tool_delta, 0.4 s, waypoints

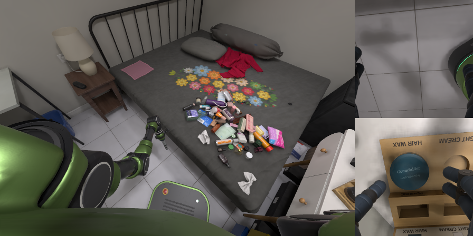R 869 616 -129, -4 100 -1, -32 0 95, 74, tips 0 -46 145, 12 45 147, -12 45 147. L -130 954 427, 1 100 5, 53 3 -84, 126, tips 0 75 145, 12 -74 147, -12 -74 147. Base. Camera 947, 0 82 57, 100 0 0

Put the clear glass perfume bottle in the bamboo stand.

R553640492516508473508t500496500i500504500m500504500 L500500500500500500500 B500500500
